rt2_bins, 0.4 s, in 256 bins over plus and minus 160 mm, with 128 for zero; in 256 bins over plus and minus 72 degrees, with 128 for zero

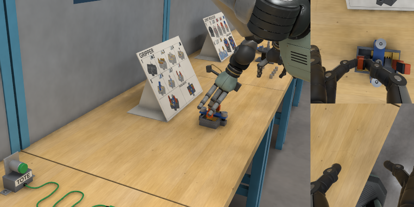R 502 -250 144, 34 -17 -92, -45 -89 0, 82, tips 0 -51 145, 23 101 131, 0 49 147, -23 103 129. L 418 132 91, 29 30 -91, 57 -82 -9, 7, tips 0 12 144, 23 -86 142, 0 -13 145, -23 -81 144. Base. Camera -632 969 619, 81 -45 -37, -47 -88 4

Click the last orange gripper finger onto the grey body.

0 128 128 128 128 128 128 88 128 128 128 128 128 128 128 128 128 128 128 128 127 128 124 128 128 128 255 128 146 137 128 129 129 128 101 144 128 127 128 128 128 128
